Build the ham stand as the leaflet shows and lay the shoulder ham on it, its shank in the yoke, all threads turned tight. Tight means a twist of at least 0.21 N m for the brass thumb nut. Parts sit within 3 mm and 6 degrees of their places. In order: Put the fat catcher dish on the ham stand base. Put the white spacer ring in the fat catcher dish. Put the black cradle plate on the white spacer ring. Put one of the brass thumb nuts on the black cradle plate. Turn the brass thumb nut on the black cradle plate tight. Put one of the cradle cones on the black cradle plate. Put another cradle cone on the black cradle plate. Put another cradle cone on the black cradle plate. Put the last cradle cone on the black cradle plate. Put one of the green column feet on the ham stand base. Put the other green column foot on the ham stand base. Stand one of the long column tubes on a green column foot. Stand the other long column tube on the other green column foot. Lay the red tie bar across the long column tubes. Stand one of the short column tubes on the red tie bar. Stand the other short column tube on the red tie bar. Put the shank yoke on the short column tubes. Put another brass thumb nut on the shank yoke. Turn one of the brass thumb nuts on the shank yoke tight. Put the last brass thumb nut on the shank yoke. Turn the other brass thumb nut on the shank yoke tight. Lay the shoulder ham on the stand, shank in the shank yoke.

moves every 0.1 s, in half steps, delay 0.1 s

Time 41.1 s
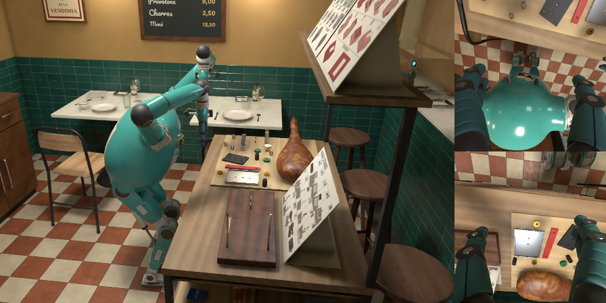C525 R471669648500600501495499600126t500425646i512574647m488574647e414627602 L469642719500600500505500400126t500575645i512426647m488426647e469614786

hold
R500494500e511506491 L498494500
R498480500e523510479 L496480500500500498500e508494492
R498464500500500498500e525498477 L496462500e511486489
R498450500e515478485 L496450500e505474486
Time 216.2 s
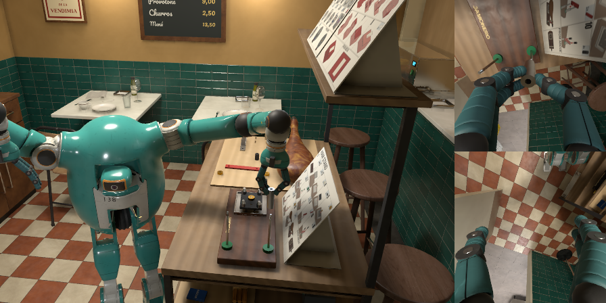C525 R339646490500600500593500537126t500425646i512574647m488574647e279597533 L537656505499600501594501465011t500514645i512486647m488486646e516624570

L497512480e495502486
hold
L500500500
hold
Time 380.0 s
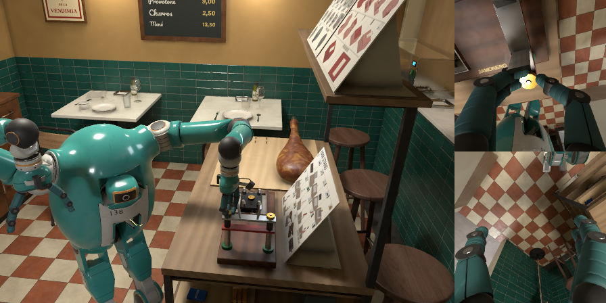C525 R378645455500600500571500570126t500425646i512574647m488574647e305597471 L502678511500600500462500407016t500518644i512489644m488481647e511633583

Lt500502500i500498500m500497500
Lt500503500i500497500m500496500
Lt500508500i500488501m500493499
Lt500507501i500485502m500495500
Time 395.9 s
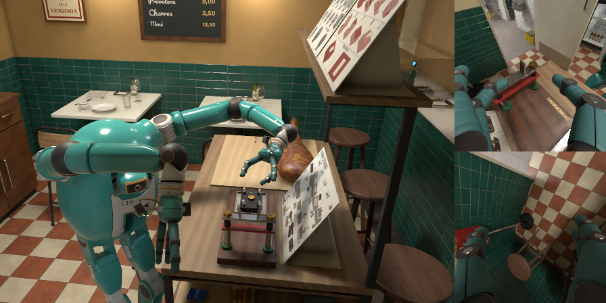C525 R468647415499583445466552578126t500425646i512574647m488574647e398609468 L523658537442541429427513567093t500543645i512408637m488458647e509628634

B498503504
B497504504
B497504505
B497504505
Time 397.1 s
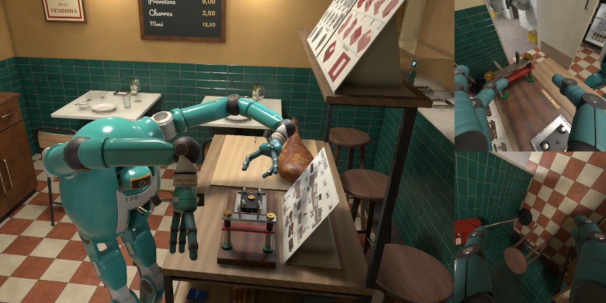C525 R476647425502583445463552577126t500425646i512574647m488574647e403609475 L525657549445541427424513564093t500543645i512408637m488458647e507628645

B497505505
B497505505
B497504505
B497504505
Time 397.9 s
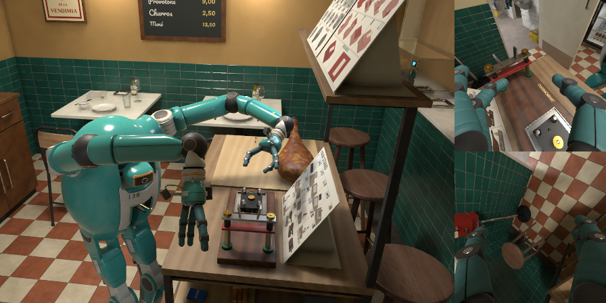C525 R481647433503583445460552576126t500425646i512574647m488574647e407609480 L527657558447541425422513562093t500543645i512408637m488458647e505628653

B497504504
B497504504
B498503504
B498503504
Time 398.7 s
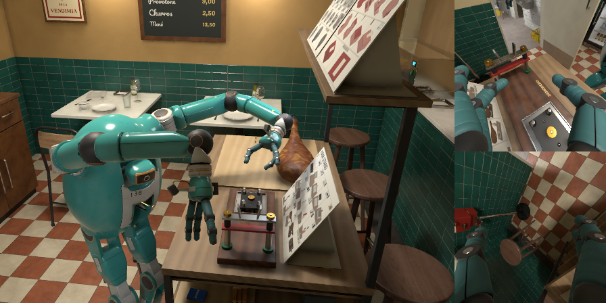C525 R485647438505583445459552575126t500425646i512574647m488574647e410609484 L528657564449541424421513560093t500543645i512408637m488458647e504628659

B499502502
hold
B499501501
hold
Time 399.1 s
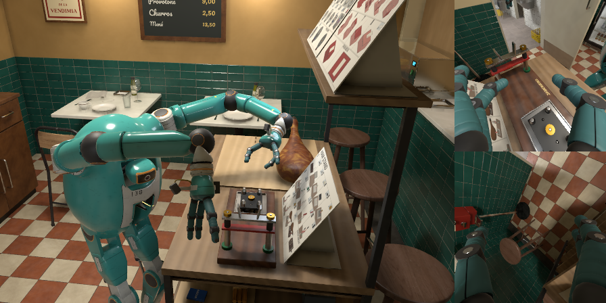C525 R486647439505583445458552575126t500425646i512574647m488574647e410609485 L528657565449541424421513560093t500543645i512408637m488458647e504628660

B499501501
B499501502
B496506507
B491514516
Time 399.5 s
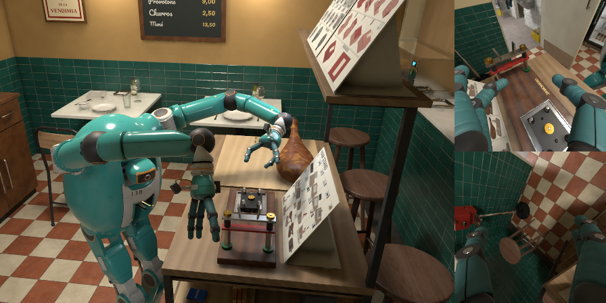C525 R487647440505583445458552574126t500425646i512574647m488574647e411609486 L528657567450541424420513559093t500543645i512408637m488458647e503628663

B487521524
B485524527
B486521524
B491514516
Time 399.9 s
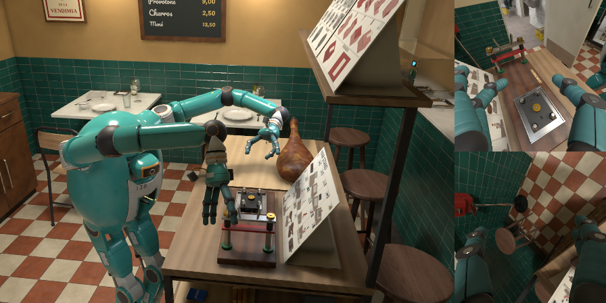C525 R498646461509583445452552571126t500425646i512574647m488574647e419609499 L530657590456540420416513553093t500543645i512408637m488458647e498628682

B497505507
B499504505
B498509510
B495517518
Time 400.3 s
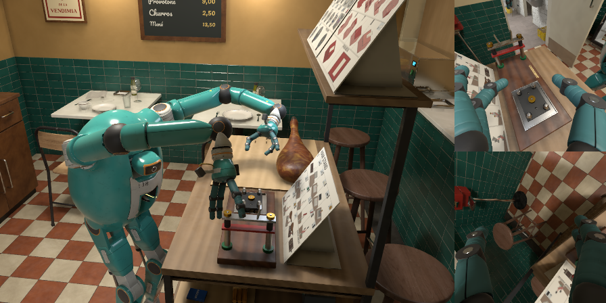C525 R502648464510584446451551570126t500425646i512574647m488574647e422610503 L530657595458541419415513551093t500543645i512408637m488458647e496628688

B493523525
B491528529
B490532533
B490534535
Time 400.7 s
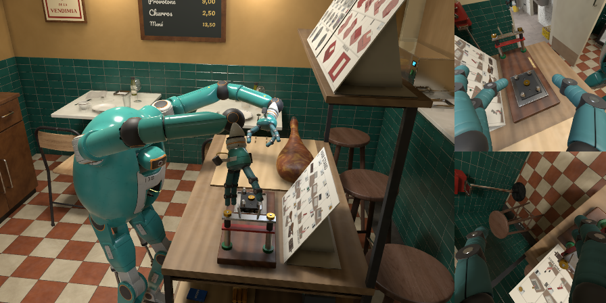C525 R516647487515583447445552565126t500425646i512574647m488574647e433609518 L533657620465541416411513543093t500543645i512408637m488458647e491628708

B490535537
B489535537
B489533535
B490531532
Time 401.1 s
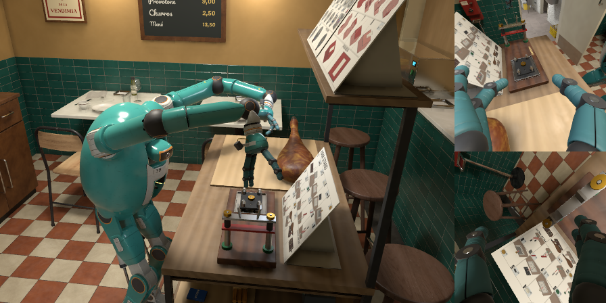C525 R531647518521583449438552559126t500425646i512574647m488574647e445609539 L534657651474541412407513533093t500543645i512408637m488458647e483628735

B492527528
B494522524
B495516518
B497510511
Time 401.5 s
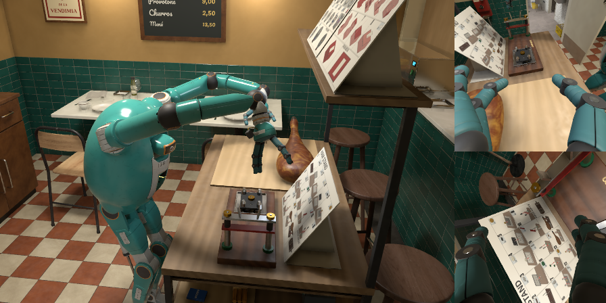C525 R539647539524583450434552554126t500425646i512574647m488574647e452609554 L532658672481541411404513526093t500543645i512408637m488458647e475628751

B499505505
B500504504
B500508508
B500515514
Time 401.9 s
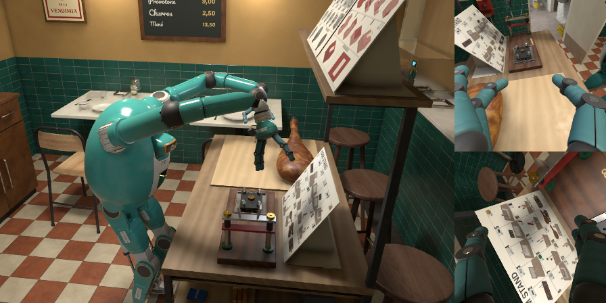C525 R541647543525583451433552553126t500425646i512574647m488574647e454609557 L532657676482541411404513525093t500543645i512408637m488458647e473628755

B500521520
B500526525
B500530529
B500533532
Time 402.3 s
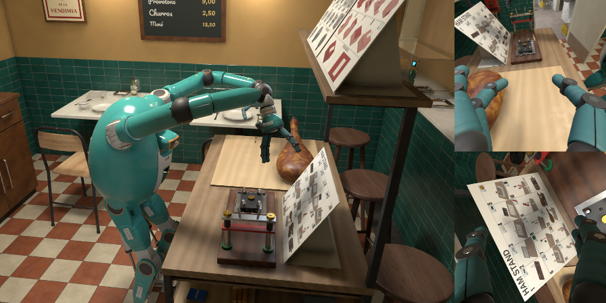C525 R551647565529583453429552548126t500425646i512574647m488574647e463609572 L532657697489541409402513518093t500543645i512408637m488458647e468628771

B500535533
B500536534
B500535534
B500534533
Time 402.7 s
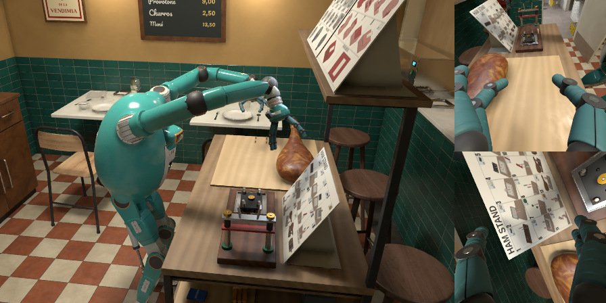C525 R561647597533583456425552541126t500425646i512574647m488574647e473609595 L529657726498541409401513508093t500543645i512408637m488458647e458628793

B500531530
B500527527
B500523523
B500518517
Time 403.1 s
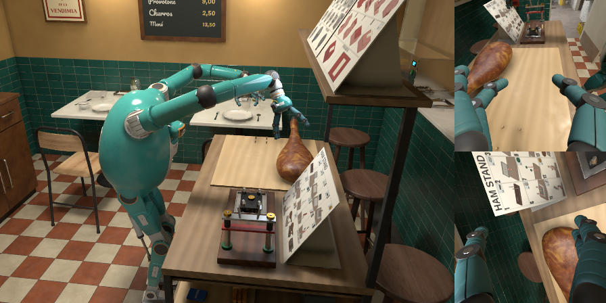C525 R567647623537583459422552534126t500425646i512574647m488574647e479609614 L524657749506541409401513500093t500543645i512408637m488458647e448628810

B500512512
B500505506
B501503504
B503507506
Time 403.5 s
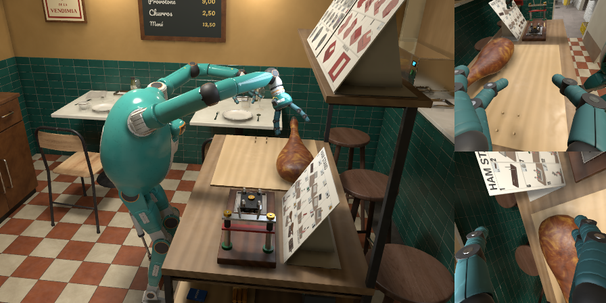C525 R569647630538583460421552532126t500425646i512574647m488574647e481609619 L523657756508541409401513497093t500543645i512408637m488458647e445628815

B505513513
B506520520
B507526527
B509530531
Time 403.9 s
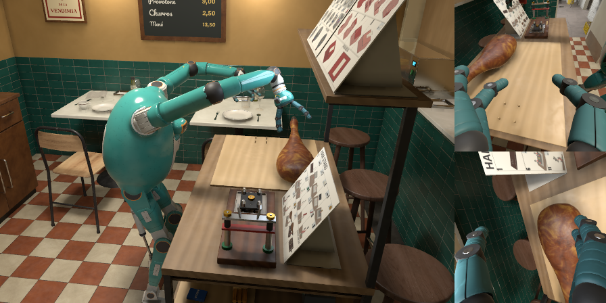C525 R574647648540583462419552528126t500425646i512574647m488574647e487609632 L521657770513541410401513492093t500543645i512408637m488458647e440628825

B510533534
B511535535
B511536536
B510535536
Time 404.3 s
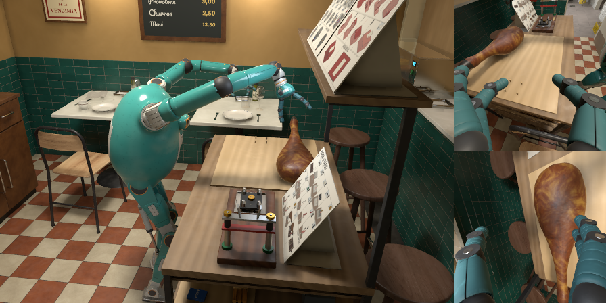C525 R580647682544583466417552519126t500425646i512574647m488574647e495609657 L515657798522541411403513481093t500543645i512408637m488458647e428628844

B510533535
B509530531
B508526526
B506521521
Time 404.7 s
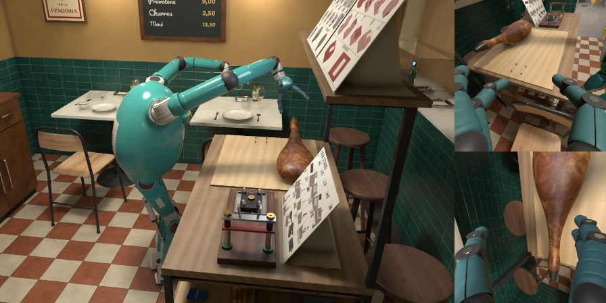C525 R583647713547583470415552511126t500425646i512574647m488574647e501609680 L507657823531541414405513472093t500543645i512408637m488458647e416628860

B504515516
B503508509
hold
hold
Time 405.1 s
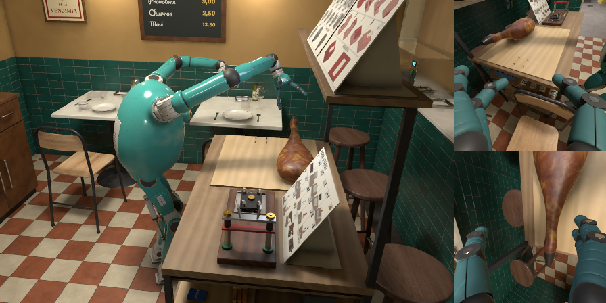C525 R583647723548583472415552509126t500425646i512574647m488574647e502609688 L504657831533541415406513469093t500543645i512408637m488458647e412628865

hold
hold
hold
hold
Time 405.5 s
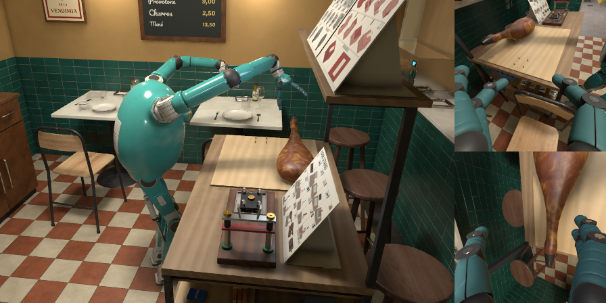C525 R583647723548583472415552509126t500425646i512574647m488574647e502609687 L504657830533541415406513470093t500543645i512408637m488458647e412628865

hold
hold
hold
R500524502t500502500i500498500m500498500
R502554502t500511500i500489500m500489500
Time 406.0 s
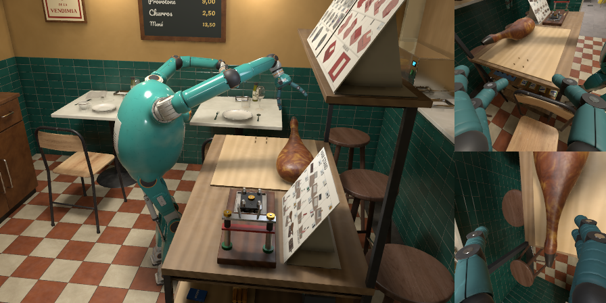C525 R583648723548583472415552509126t500425646i512573647m488573647e503610687 L504657830533541415406513469093t500543645i512408637m488458647e412628865

R504588502t500512500i500488500m500488500
R504606502t500510499i500489499m500489499
R502614502t500508499i500490499m500490499
R500610502t500506500i500489500m500489500
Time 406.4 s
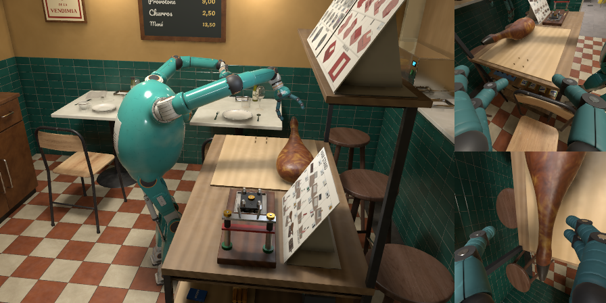C525 R584670723548583472415552509102t500439645i512558647m488558647e506618684 L504657830533541415406513469093t500543645i512408637m488458647e412628865

R500588502t500506500i500495500m500495500
R500560502t500506500i500496500m500496500
R500530502t500500501i500497500m500497500
Rt500510501i500487500m500487500
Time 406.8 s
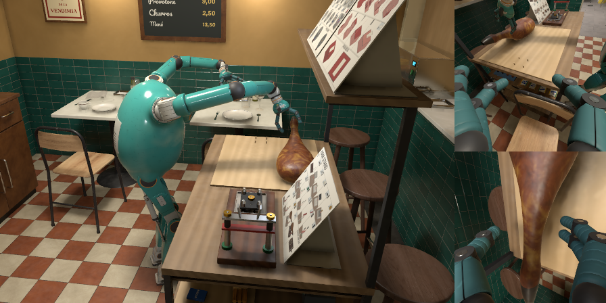C525 R584684724548583472415552509089t500445646i512552646m488552646e508624683 L504657830533541415406513469093t500543645i512408637m488458647e412628865

Rt500503500i500499500m500499500
Rt500507499i500496500m500496500
R502504498t500499499i500499500m500499500
R508522496t500502500i500497500m500497500
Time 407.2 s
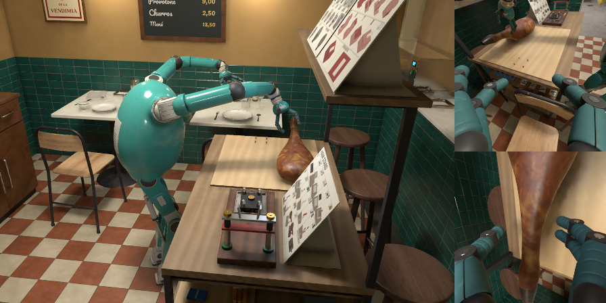C525 R584684724548583472415552509078t500451646i512546647m488546647e508624683 L504657830533541415406513469093t500543645i512408637m488458647e412628865

R516544493t500503500
R529562492t500503500i500498500m500498500
R538568494t500509500i500493500m500493500
R536564496t500501500i500498500m500498500
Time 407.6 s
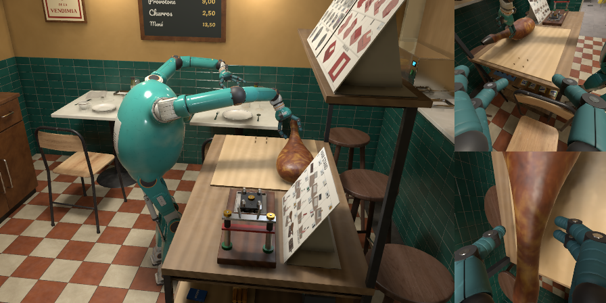C525 R589696722547584472415551509071t500455646i512543647m488543647e510633687 L504657830533541415406513469093t500543645i512408637m488458647e412628865

R530552498t500508500i500494500m500494500
R526540497t500498500i500503500m500503500
R520534497
R512522497
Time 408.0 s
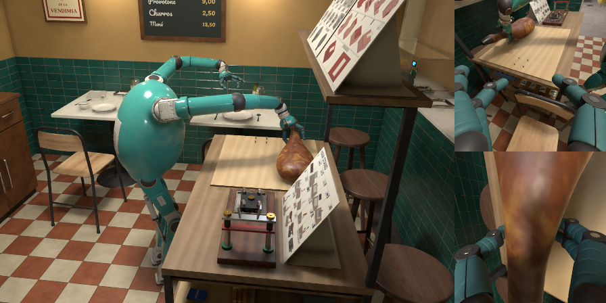C525 R595706722547584472415551509068t500457646i512542647m488542647e510641692 L504657830533541415406513469093t500543645i512408637m488458647e412628865

hold
hold
Ri500501500m500501500
Rt500503495i500497494m500497494
R502502500t500508490i500489484m500489484
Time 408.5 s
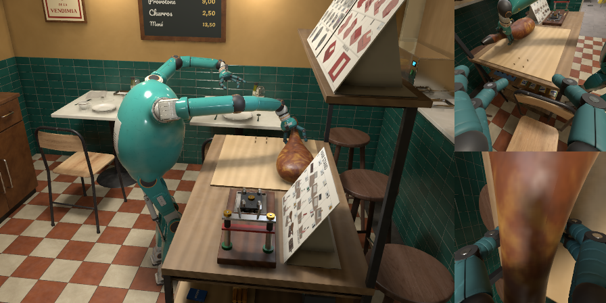C525 R596707721548583472415552509071t500455646i512543646m488543646e510642693 L504657830533541415406513469093t500543645i512408637m488458647e412628865

Rt500511485i500489485m500489485
R502504500502498500500t500511488i500490490m500490490
R502504500i500490497m500490497
R502504498504498498500t500504497i500490499m500490499
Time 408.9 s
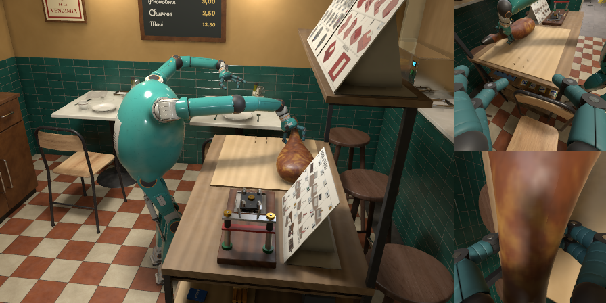C525 R596707721548584473415552509044t500468631i512530631m488530631e510643692 L504657830533541415406513469093t500543645i512408637m488458647e412628865

R502502500506498498500t500503500i500488500m500488500
R500500498506496500500t500505501i500495500m500495500
R500500500506496500500t500509501i500495500m500495500
R500500500508496498500t500510500i500497500m500497500
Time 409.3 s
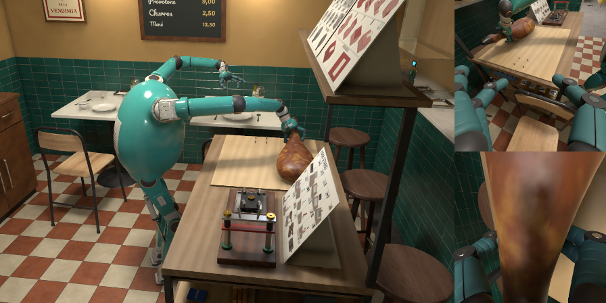C525 R596708721549584478415552509028t500474630i512519631m488519631e511642689 L504657830533541415406513469093t500543645i512408637m488458647e412628865

R498498498508496498500t500501499i500497499m500497499
R498496498508494498500t500505496i500492497m500492497
R498492500508494498500t500501500i500499500m500499500
R496484498508496500500t500506498i500495498m500496499
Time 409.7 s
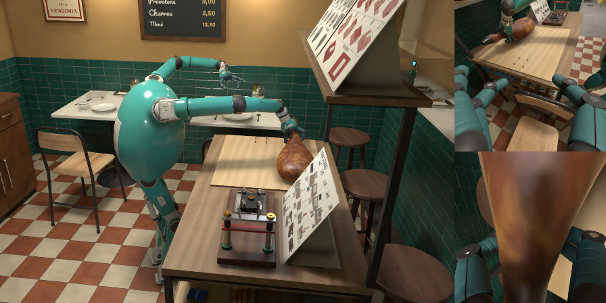C525 R596707722551585484415552509017t500480628i512515630m488514629e511640683 L504657830533541415406513469093t500543645i512408637m488458647e412628865

R492474498508498500500t500510496i500491496m500493497
R490466495508498500500t500501501i500499499m500502501
R488458493508500500500i500498497
R488452493508500500500t500497502i500495495m500506502
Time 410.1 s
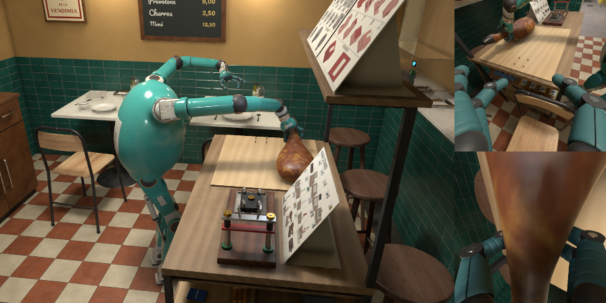C525 R595705722550586491415551511016t500485629i512523636m488512629e511637677 L504658830533541415406513469093t500543645i512408637m488458647e412628865

R488452493506498500500t500501500i500507499m500500499
R488462495504498502500t500509495i500499498m500492496
R486476499502496504500t500516490i500489495m500486492
R478484501500492508500t500516489i500481493m500480489e497482490
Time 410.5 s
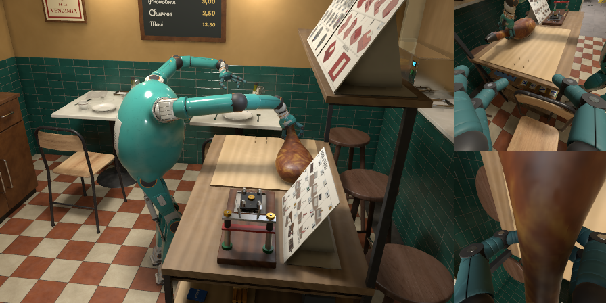C525 R593700721550586495415551512020t500488627i512534638m488518632e510634673 L504657830533541415406513470093t500543645i512408637m488458647e412628865

R468482502499490510500t500511493
R456482502501486512500t500509495m500483491
R446482501501482516500
R442486501499480518500m500486492
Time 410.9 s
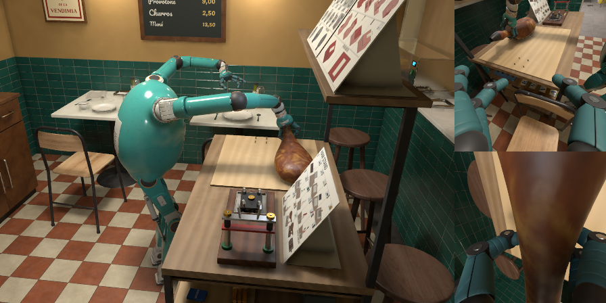C525 R585700721545589499411545504011t500493625i512530637m488512630e509631667 L504657830533541415406513470093t500543645i512408637m488458647e412628865

R442486501499480516500i500486493
R440486499499480516500i500488493m500488493
R440488495499480518500t500507496i500489493m500489494
R440488493497480520500t500506497i500491494m500490496
